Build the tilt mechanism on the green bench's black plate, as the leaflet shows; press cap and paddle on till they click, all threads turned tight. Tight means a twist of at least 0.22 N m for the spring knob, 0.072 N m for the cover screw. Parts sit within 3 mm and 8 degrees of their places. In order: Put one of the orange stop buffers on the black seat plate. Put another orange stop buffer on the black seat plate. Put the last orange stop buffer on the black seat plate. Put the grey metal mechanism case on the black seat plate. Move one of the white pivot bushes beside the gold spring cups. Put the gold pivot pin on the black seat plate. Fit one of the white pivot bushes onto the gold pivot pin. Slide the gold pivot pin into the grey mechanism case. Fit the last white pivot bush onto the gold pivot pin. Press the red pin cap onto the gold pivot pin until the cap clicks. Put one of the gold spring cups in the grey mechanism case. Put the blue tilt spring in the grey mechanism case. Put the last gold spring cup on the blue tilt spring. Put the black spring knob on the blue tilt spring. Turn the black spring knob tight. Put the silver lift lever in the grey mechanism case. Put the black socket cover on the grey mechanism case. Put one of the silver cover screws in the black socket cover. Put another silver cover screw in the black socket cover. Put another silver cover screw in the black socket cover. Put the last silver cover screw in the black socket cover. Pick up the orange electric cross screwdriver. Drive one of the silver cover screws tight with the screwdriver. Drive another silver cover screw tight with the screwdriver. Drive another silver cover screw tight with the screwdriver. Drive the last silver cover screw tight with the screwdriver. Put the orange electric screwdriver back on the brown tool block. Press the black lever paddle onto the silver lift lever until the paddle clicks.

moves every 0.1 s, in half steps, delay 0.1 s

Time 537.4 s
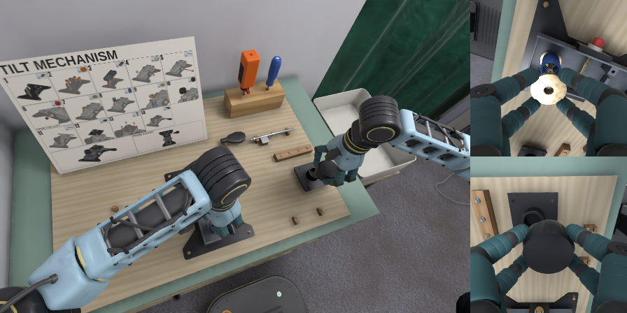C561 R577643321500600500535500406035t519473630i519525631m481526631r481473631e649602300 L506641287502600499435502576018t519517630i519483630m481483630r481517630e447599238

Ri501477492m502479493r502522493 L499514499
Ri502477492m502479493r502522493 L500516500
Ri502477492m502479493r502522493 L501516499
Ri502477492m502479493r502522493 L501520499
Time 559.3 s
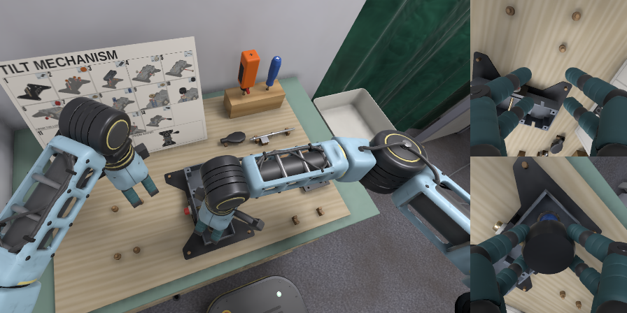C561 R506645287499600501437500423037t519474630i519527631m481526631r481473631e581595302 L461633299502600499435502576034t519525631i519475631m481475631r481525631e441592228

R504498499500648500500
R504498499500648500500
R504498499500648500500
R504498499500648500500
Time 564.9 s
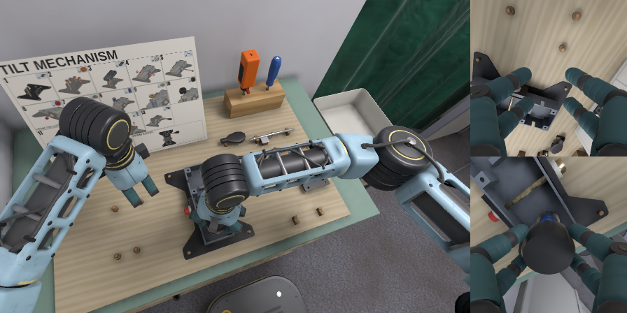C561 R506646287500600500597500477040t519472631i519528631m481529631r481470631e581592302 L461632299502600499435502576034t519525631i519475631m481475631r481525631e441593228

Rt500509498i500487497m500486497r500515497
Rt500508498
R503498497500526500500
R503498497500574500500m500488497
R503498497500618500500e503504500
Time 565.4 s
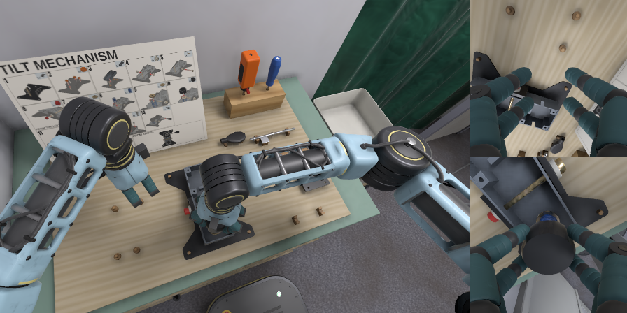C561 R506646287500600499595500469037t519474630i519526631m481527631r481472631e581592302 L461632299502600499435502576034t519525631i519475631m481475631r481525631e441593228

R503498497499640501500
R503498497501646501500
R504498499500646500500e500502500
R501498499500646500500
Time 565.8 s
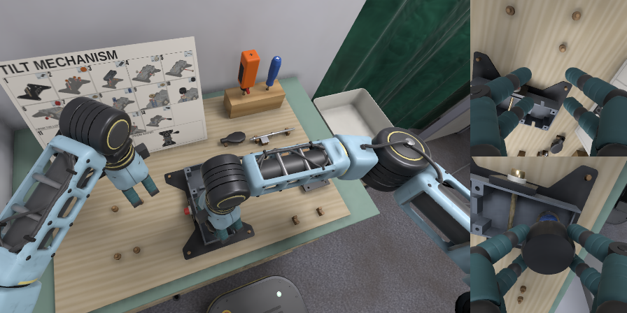C561 R506646287499600500531500405037t519474630i519526631m481527631r481472631e582593302 L461632299502600499435502576034t519525631i519475631m481475631r481525631e441593228

R503498500500648500500
R503498500500648500500
R503498500500648500500
R503498500499648501500e499506499
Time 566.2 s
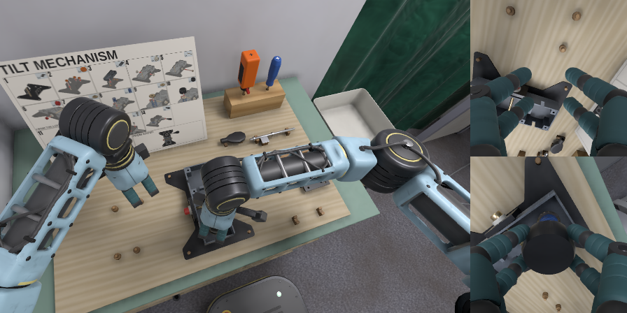C561 R506646287499600501455500411037t519474630i519527631m481527631r481472631e581595302 L461632299502600499435502576034t519525631i519475631m481475631r481525631e441593228

R503498500499648501500
R503498500500646500500
R503498500500646500500
R503498500500646500500
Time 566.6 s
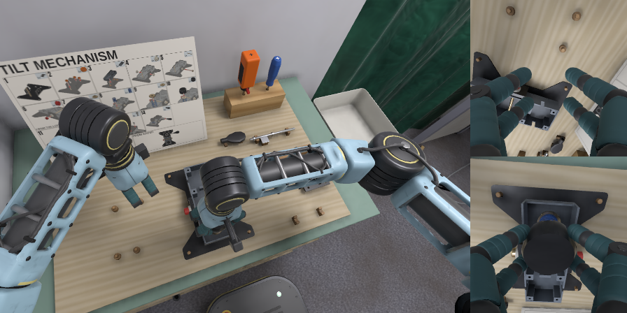C561 R506646287500600501402500479037t519474630i519527631m481527631r481472631e581596301 L461632299502600499435502576034t519525631i519475631m481475631r481525631e441593228

R503498500500648500500
R504498501500648500500e496510496
R506498500500648500500
R506498500501648501500
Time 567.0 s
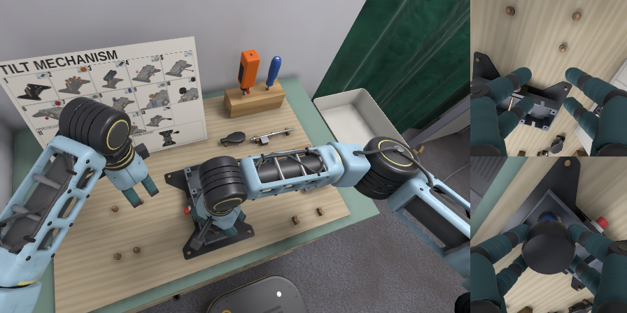C561 R506646287501600501430500572037t519474630i519527631m481527631r481472631e580598301 L461632299502600499435502576034t519525631i519475631m481475631r481525631e441593228

R506498500501648501500
R506498500500648500500e499514496
R506498500499646501500
R506498500499646501500
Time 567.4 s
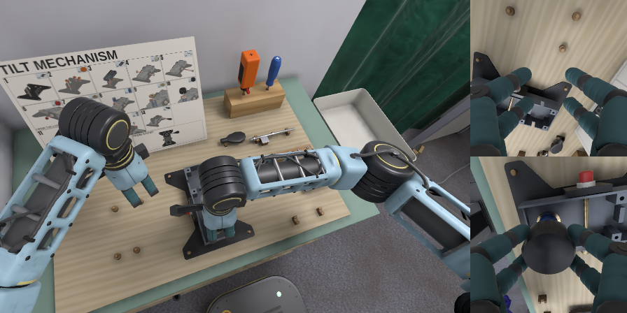C561 R506646287501600500513500599037t519474630i519527631m481527631r481472631e580601300 L461633299502600499435502576034t519525631i519475631m481475631r481525631e441593228

R504498499500646500500
R504498499500622500500e497512494
R506498497500574500500
hold
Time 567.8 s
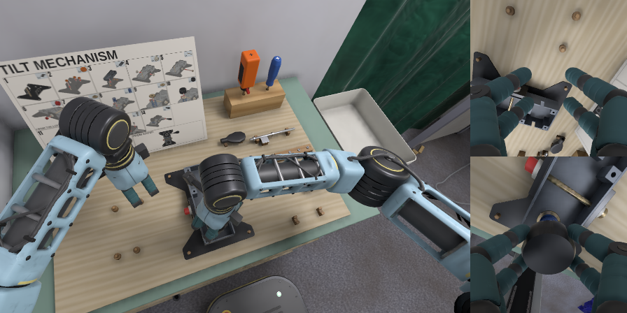C561 R506646287500600499574500568037t519474630i519527631m481527631r481472631e580604299 L461632299502600499435502576034t519525631i519475631m481475631r481525631e441592228

hold
hold
hold
Rt500503500i500494499m500494499r500507499
Rt500501500i500499500m500501500r500501500
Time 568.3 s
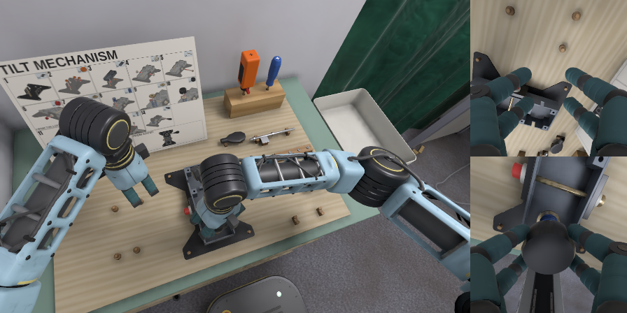C561 R506646287500600499578500562037t519474630i519527631m481527631r481472631e580604299 L461633299502600499435502576034t519525631i519475631m481475631r481525631e441592228

Rt500498500i500502500m500502500r500498500
Rt500496500i500504500m500504500r500496500
hold
Rm500502500
hold
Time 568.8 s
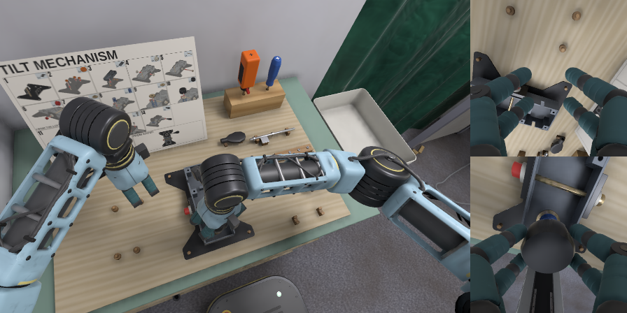C561 R506646287500600499578500562045t519470631i519530631m481531631r481468632e580604299 L461632299502600499435502576034t519525631i519475631m481475631r481525631e441592228

hold
R501500499500474500500
R501500499500426500500
R503498500501382501500
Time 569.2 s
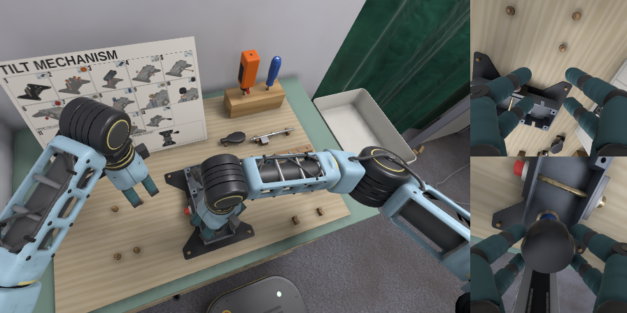C561 R506646287501600499567500574046t519469631i519531631m481531631r481468632e580604299 L461632299502600499435502576034t519525631i519475631m481475631r481525631e441592228

R503498500501360501500i500501500
R503498500501354501500m500501500
R501498499500354500500t499499500e500478506
R503498497500354500500r500500499
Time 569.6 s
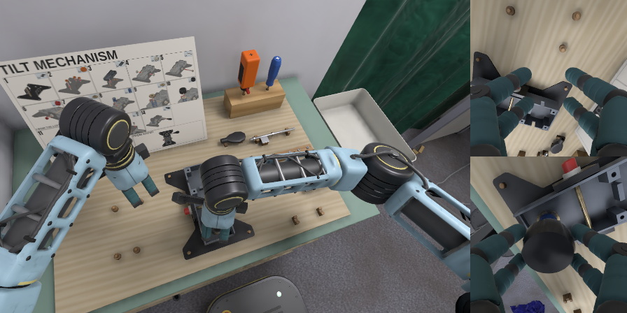C561 R506646287500600500487500599046t519469631i519531631m481531631r481467632e581601300 L461632299502600499435502576034t519525631i519475631m481475631r481525631e441593228

R501500499501352499500
R503500500500352500500
R503500500500352500500
R504498499500354500500e501484504
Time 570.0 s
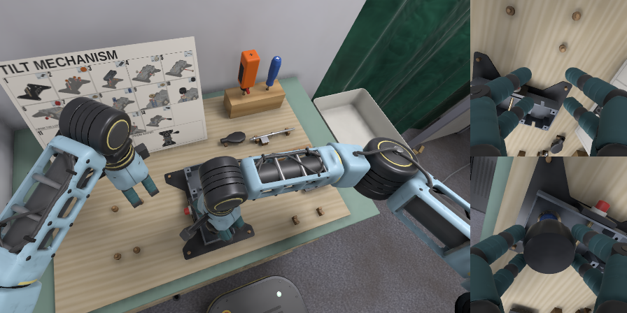C561 R506646287500600501409500542047t518468631i519531631m481531631r481468631e581598301 L461632299502600499435502576034t519525631i519475631m481475631r481525631e441593228

R503498497500354500500
R503498497500352500500
R501498499500352500500
R503498500500352500500e500484503
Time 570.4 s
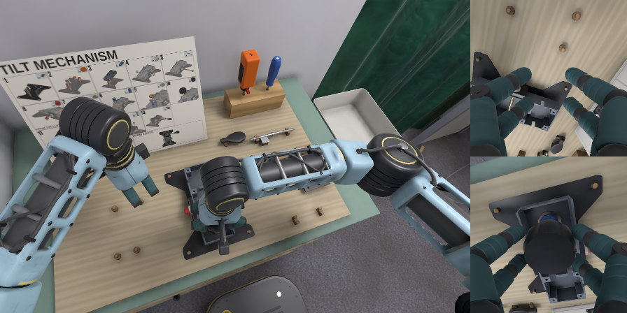C561 R506646287500600501406500466047t518468631i519531631m481532631r481468631e581596302 L461632299502600499435502576034t519525631i519475631m481475631r481525631e441593228

R503500500501354501500
R503500500501354501500
R501498499501352501500
R503498497501352499500
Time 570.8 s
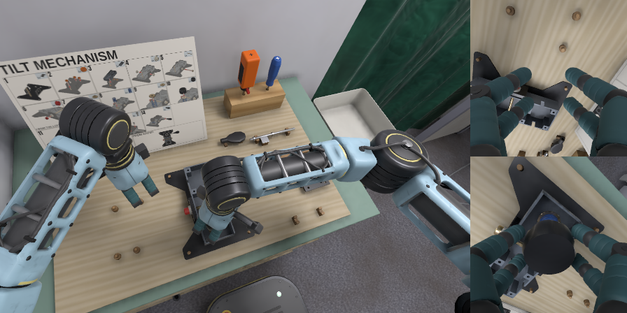C561 R506646287498600500468500405047t518468631i519531631m481532631r481468631e582594302 L461632299502600499435502576034t519525631i519475631m481475631r481525631e441593228

R503498497501352499500
R504500499501352499500e497488500
R503500500500352500500
R503498500500354500500
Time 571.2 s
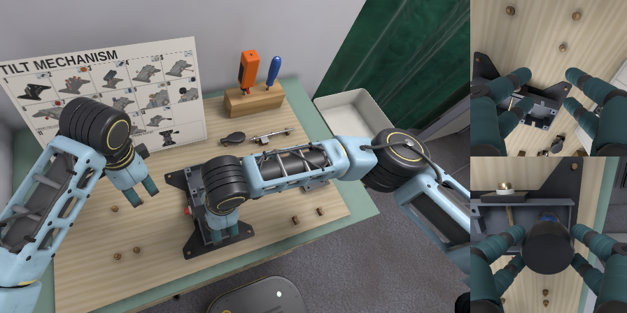C561 R506646287499600500555500416047t518468631i519531631m481532631r481468631e582592302 L461632299502600499435502576034t519525631i519475631m481475631r481525631e441593228

R501498499500354500500
R501498499501380501500t500505500i500495500m500496500r500505500
R501498499501426501500
Ri500495500m500496500
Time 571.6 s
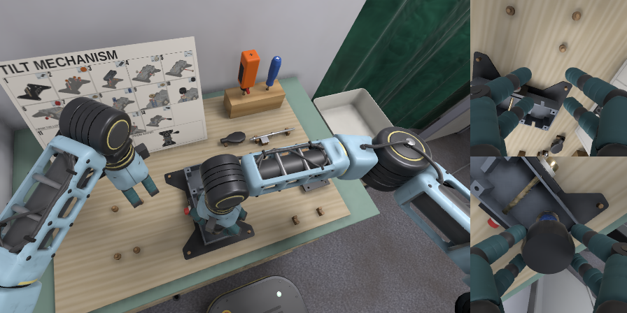C561 R506646287499600500597500476041t518472631i519528631m481529631r481471631e581592302 L461632299502600499435502576034t519525631i519475631m481475631r481525631e441593228

Rt500498500i500496500m500499500r500505500
Rt500503500i500496499m500496500
Rt500507499i500491498m500491499r500509499
R504500499t500510498i500487497m500486497r500513497
hold
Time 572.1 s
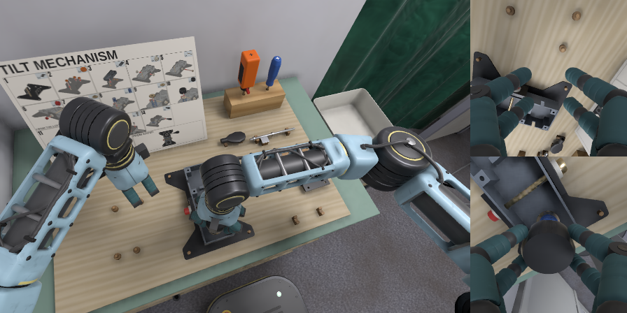C561 R506646287499600500597501478038t519472631i519527631m481528631r481472631e581592302 L461632299502600499435502576034t519525631i519475631m481475631r481525631e441593228

R504500499500526500500t500506499i500492498m500492498r500508498e500498500
R504500499500570500500i500493498
R503500497500610500500i500492498m500492498r500509498
R503500497499630501500e500504500
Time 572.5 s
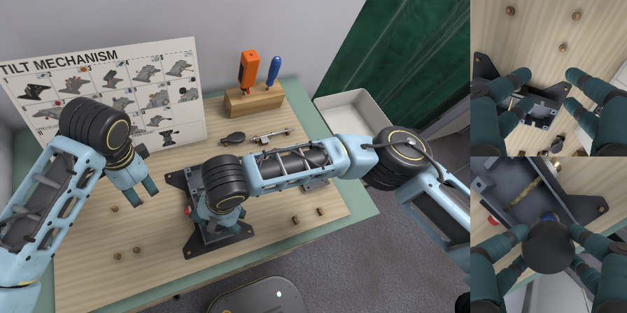C561 R506646287499600500589501455038t519472631i519526631m481528631r481472631e582592302 L461632299502600499435502576034t519525631i519475631m481475631r481525631e441593228

R503500497499638501500t500507499i500491498m500490498r500510498
R503498500499638501500t500508498i500489497m500489497r500512497
R503500500500640500500m500488497
R503500500500638500500e494504497
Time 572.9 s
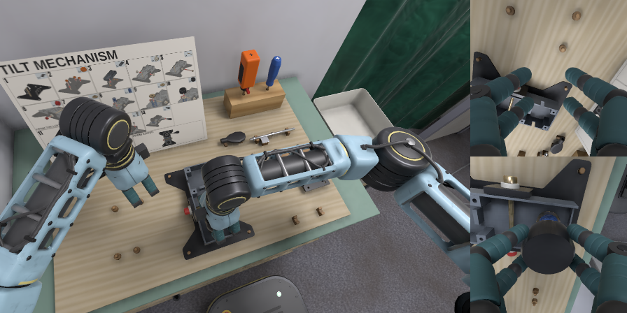C561 R506646287499600500527500404037t519473631i519526631m481528631r481472631e582593302 L461632299502600499435502576034t519525631i519475631m481475631r481525631e441593228

R503498500500640500500
R503498500499638501500i500488497
R503498500499638501500
R504500499499638501500
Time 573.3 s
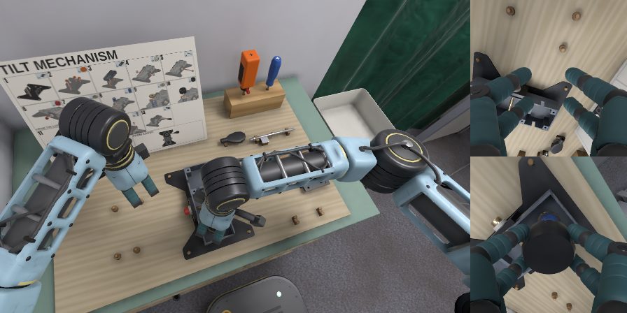C561 R506646287499600501446500416037t519473631i519526631m481528631r481473631e581595302 L461632299502600499435502576034t519525631i519475631m481475631r481525631e441593228

R504498499500640500500e497506497
R503498500500640500500
R503498500500640500500
R504500499499638501500
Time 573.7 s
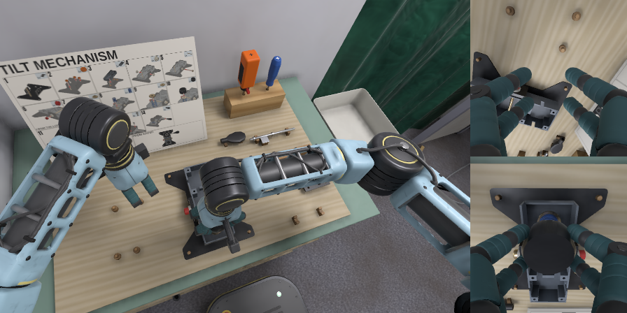C561 R506646287500600501401500485037t519473630i519526631m481528631r481473631e581596301 L461632299502600499435502576034t519525631i519475631m481475631r481525631e441593228

R504500499499638501500e497510497
R504498499500638500500
R504498499500640500500
R504498499500640500500
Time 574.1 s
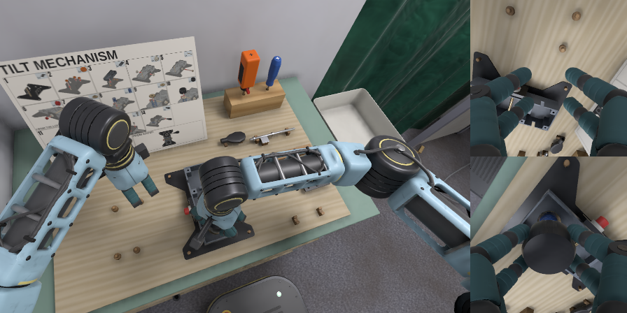C561 R506646287501600501423500563037t519473630i519526631m481528631r481473631e580598301 L461633299502600499435502576034t519525631i519475631m481475631r481525631e441593228

R504498499500638500500
R506498500500638500500e499512496
R504498499500614500500
R504498499501570501500
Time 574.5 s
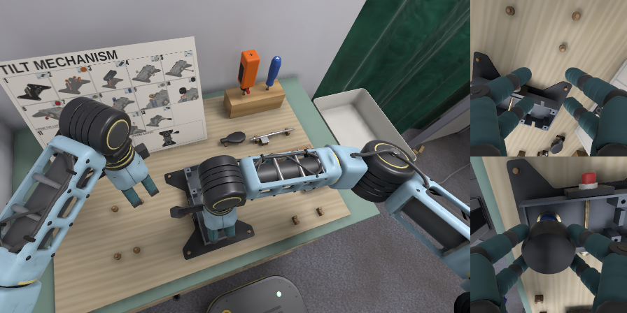C561 R506646287501600500503500600037t519473630i519526631m481528631r481473631e580601300 L461632299502600499435502576034t519525631i519475631m481475631r481525631e441592228

hold
hold
hold
hold
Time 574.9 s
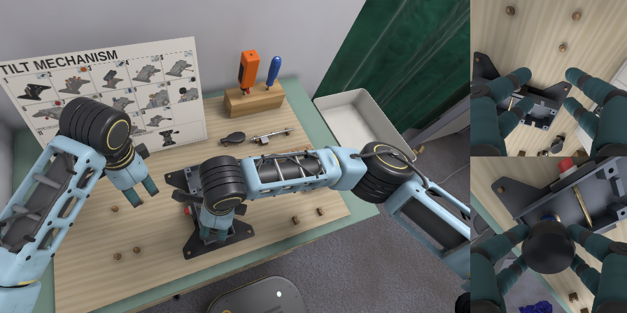C561 R506646287501600500517500599037t519473630i519526631m481528631r481473631e580601300 L461633299502600499435502576034t519525631i519475631m481475631r481525631e441592228

Rt500504500i500494499m500493499r500506499
Rt500499500i500499500m500499500r500501500
Rt500498500i500502500m500502500r500498500
Rt500497500i500504500m500504500r500496500
R504500499r500497500
Rt500498500m500502500
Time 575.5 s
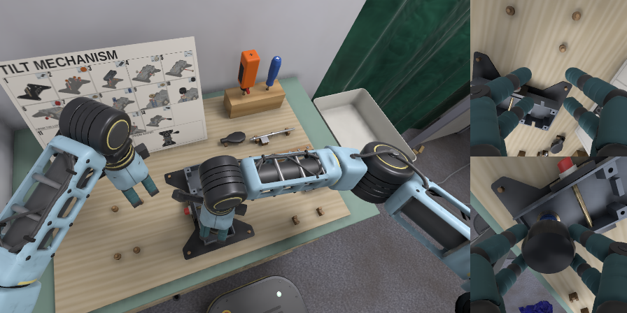C561 R506646287501600500516500599043t519470631i519529631m481531631r481470631e580601300 L461632299502600499435502576034t519525631i519475631m481475631r481525631e441592228

hold
hold
R501498499500472500500i500501500
R501498499500426500500
R504498499500384500500t499499500i500501500r500499500
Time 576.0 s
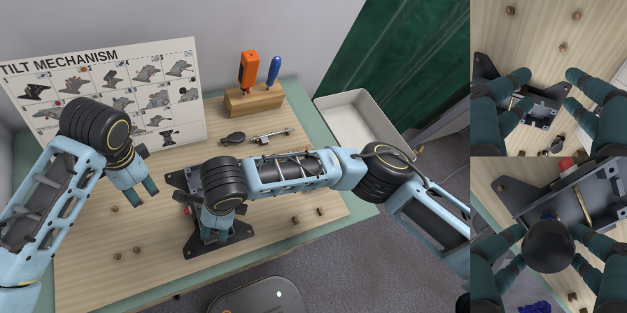C561 R506646287501600500507500600046t519469631i519531631m481532631r481469631e580601300 L461632299502600499435502576034t519525631i519475631m481475631r481525631e441592228

R504498499500362500500i500501500
R503498500500354500500e500478506
R501498499500354500500
R501500499500354500500
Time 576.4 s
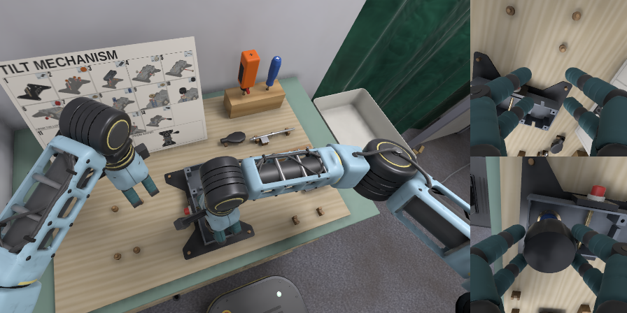C561 R506646287500600501432500573047t518468631i519532631m481532631r481468631e581598301 L461632299502600499435502576034t519525631i519475631m481475631r481525631e441593228

R503500497500354500500
R503498500500352500500
R503498500500352500500
R503498500501354499500e499486501
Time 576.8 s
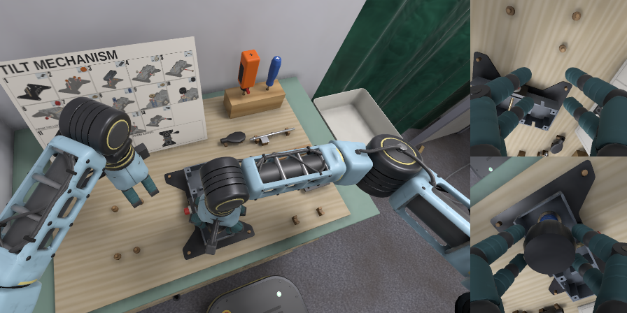C561 R506646287500600501400500493047t518468631i519532631m481532631r481468631e581596302 L461632299502600499435502576034t519525631i519475631m481475631r481525631e441593228

R503500497501354499500
R503498497500354500500
R501498499500352500500
R503498500500380500500t500505500i500495500m500495500r500505500e501492501
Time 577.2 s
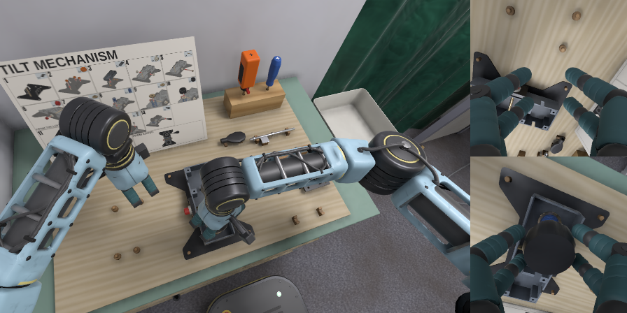C561 R506646287499600500443500418047t518468631i519532631m481532631r481468631e581595302 L461632299502600499435502576034t519525631i519475631m481475631r481525631e441593228

R503500500501428501500
R503500500500470500500i500495500m500495500
Rt501500500i500499500m500499500r500501500
Rt500503500i500493499m500493499r500506499
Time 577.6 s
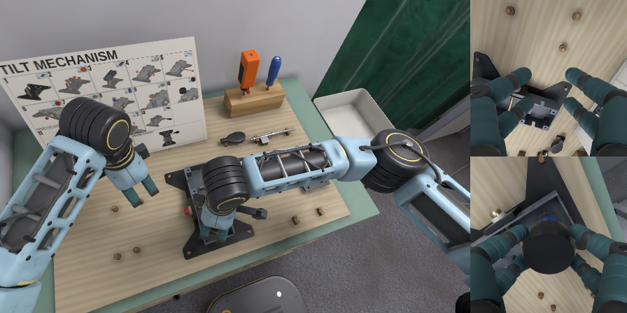C561 R506646287499600500483500402041t518472631i519529631m481529631r481471631e581594302 L461632299502600499435502576034t519525631i519475631m481475631r481525631e441592228

Rt500507498i500487497m500487497r500512497
Rt500510498i500484496m500484496r500516496
R504498499
R504498499501518501500r500514497
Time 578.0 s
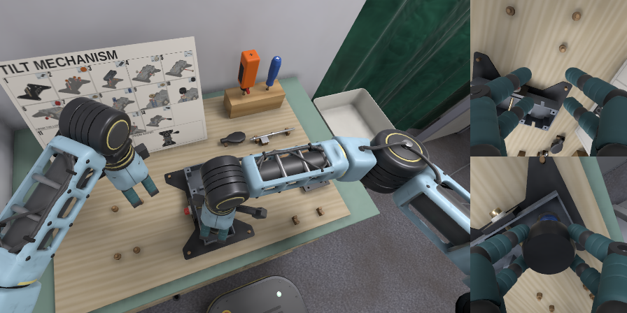C561 R506646287499600500483500402037t519474630i519527631m481528631r481473631e581594302 L461632299502600499435502576034t519525631i519475631m481475631r481525631e441592228

R504498499501552501500
R504498499500584500500
R504498499500600500500e494504497
R504498499500604500500
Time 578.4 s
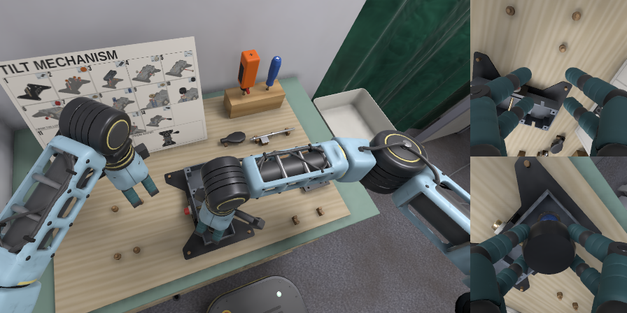C561 R506646287499600501445500416037t519474631i519527631m481528631r481473631e581595302 L461632299502600499435502576034t519525631i519475631m481475631r481525631e441592228

R504498499500606500500
R504498499500586500500
R503498500500554500500
hold
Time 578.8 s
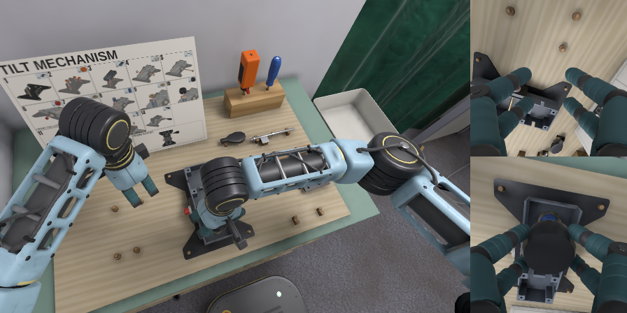C561 R506646287500600501411500455037t519474631i519527631m481528631r481473631e581596302 L461632299502600499435502576034t519525631i519475631m481475631r481525631e441593228

hold
hold
hold
hold
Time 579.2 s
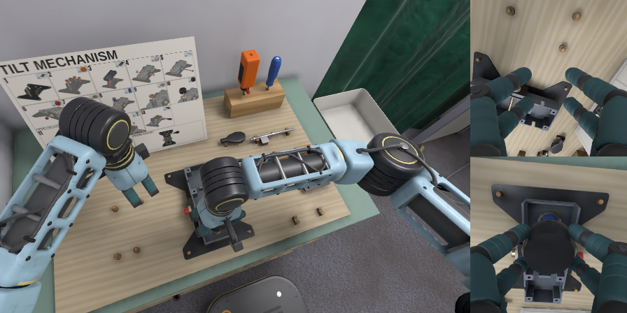C561 R506646287500600501409500458037t519474631i519527631m481528631r481473631e581596302 L461632299502600499435502576034t519525631i519475631m481475631r481525631e441593228

R504498499500546500500e500498500
R504498499500586500500
R504498499500580500500
hold
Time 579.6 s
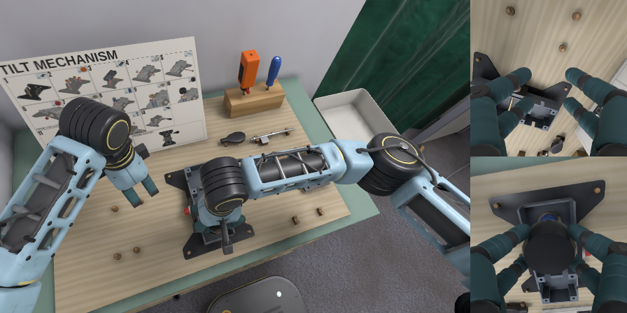C561 R506646287500600501400500491037t519474631i519527631m481528631r481473631e581596301 L461633299502600499435502576034t519525631i519475631m481475631r481525631e441593228

R503498500501516501500
hold
hold
hold
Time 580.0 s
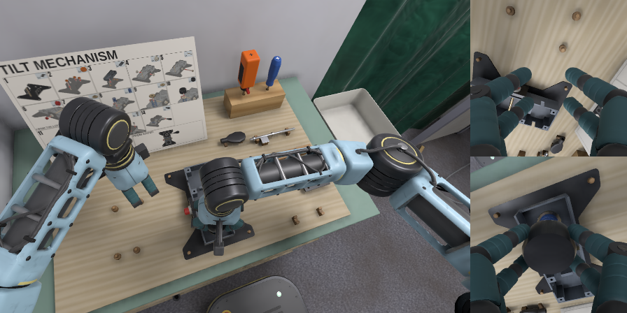C561 R506646287500600501400500498037t519474631i519527631m481528631r481473631e581596301 L461632299502600499435502576034t519525631i519475631m481475631r481525631e441593228

hold
R503498500500536500500
R503498500500572500500
R503498500499598501500
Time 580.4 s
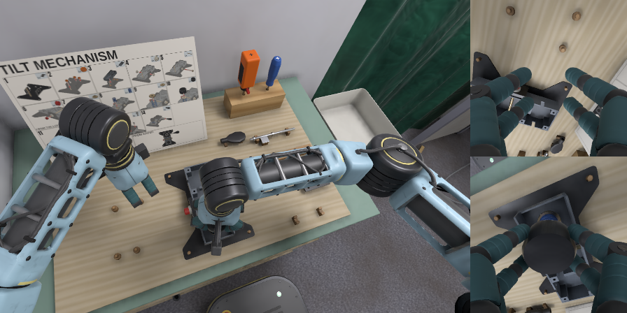C561 R506646287500600501401500515037t519474631i519527631m481528631r481473631e581597301 L461632299502600499435502576034t519525631i519475631m481475631r481525631e441593228

R503498500499604501500e499504499
R504498499500606500500
R504498499500600500500
R503498500500572500500
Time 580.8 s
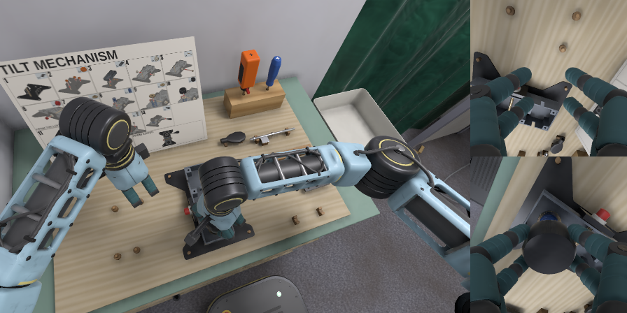C561 R506646287501600501429500570037t519474631i519527631m481528631r481473631e581598301 L461633299502600499435502576034t519525631i519475631m481475631r481525631e441593228

hold
hold
hold
Rt499507498i501486496m501485496r501513496
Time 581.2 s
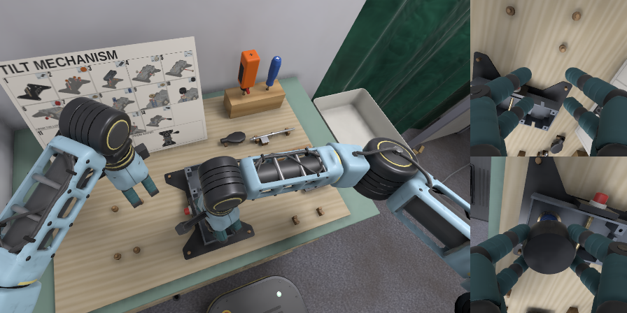C561 R506646287501600500440500580036t519474631i519527631m481527631r481473631e580599301 L461632299502600499435502576034t519525631i519475631m481475631r481525631e441593228

Ri501486496m501485496r501513496
Ri501486496m501485496r501513496
Rt500504499i501492498m501492498r501507498
Rt500501500i500499500m500499500r500501500
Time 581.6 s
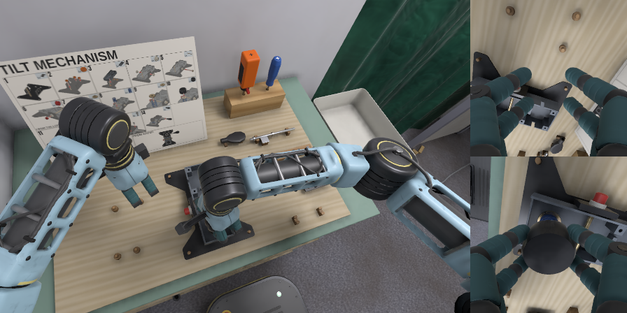C561 R506646287501600500440500580037t519474630i519526631m481527631r481473631e580599301 L461632299502600499435502576034t519525631i519475631m481475631r481525631e441593228

Rt500498500i500502500m500502500r500498500
Rt500496500i500504500m500504500r500496500
Ri500504500
hold
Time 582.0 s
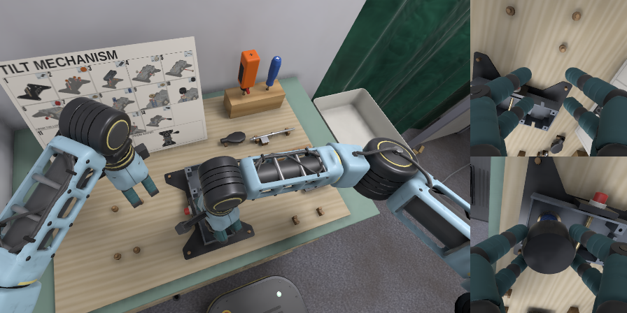C561 R506646287501600500441500581044t519470631i519530631m481531631r481470631e581599301 L461632299502600499435502576034t519525631i519475631m481475631r481525631e441593228

hold
Rt500499500i500501500
R503500497
hold
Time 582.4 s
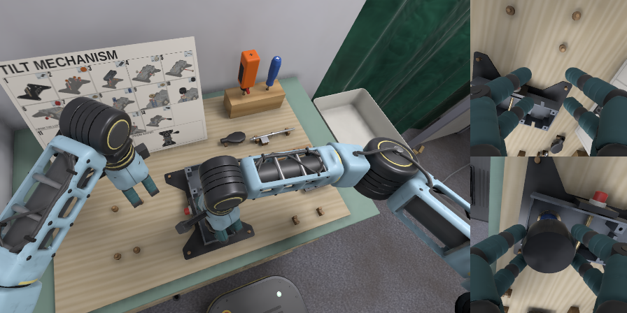C561 R506646287501600500441500581046t519469630i519531631m481532631r481469631e580599301 L461632299502600499435502576034t519525631i519475631m481475631r481525631e441593228

hold
hold
R503472500
R503444500t500505500i500494500m500494500r500505500
R504418501t500511500i500488500m500488500r500511500
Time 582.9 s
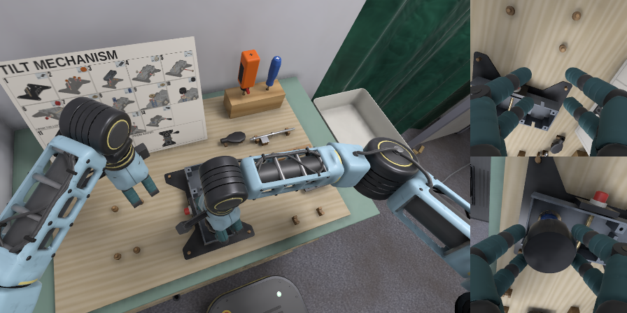C561 R506642287501600500441500581045t519470631i519531631m481531631r481469631e580597301 L461632299502600499435502576034t519525631i519475631m481475631r481525631e441593228

R511418508500502500500t500511500i500488500r500511500e503446508
R535450544500506500500t500510500i500490500m500489500r500511500e534456523
R559490582500508500500t500506498i500490497m500490497r500510497e565476534
R578520609500510500500t500503500i500497500m500497500r500503500
